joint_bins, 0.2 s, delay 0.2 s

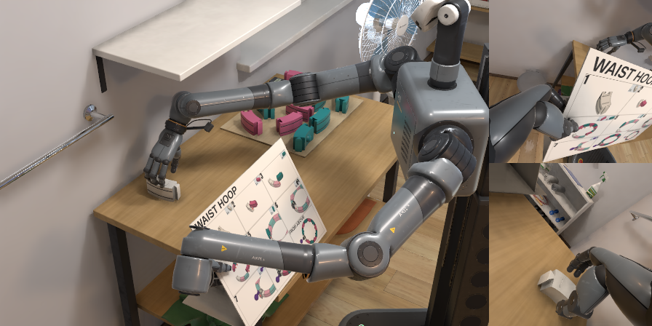R joints 61 29 -37 48 76 -61 -51, 763 -176 73, 15 -7 -99, 46 89 0, 58, tips 17 9 123, 27 84 125, 6 84 125, -16 84 121. L joints 45 48 -15 60 97 -104 13, 581 301 148, -67 -55 -50, -74 44 51, 0, tips 17 -39 124, 24 -52 125, 6 -53 124, -13 -53 121. Torso joints 614. Camera 511 1409 1205, 1 -82 -57, -100 0 -2

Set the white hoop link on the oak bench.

127 125 128 123 128 131 124 155 128 128 128 128 128 128 128 128 128 128 128 128 128 128 128 127 128 128 128 0 128 128 128 128 128 128 128 128 128 128 128 128 128
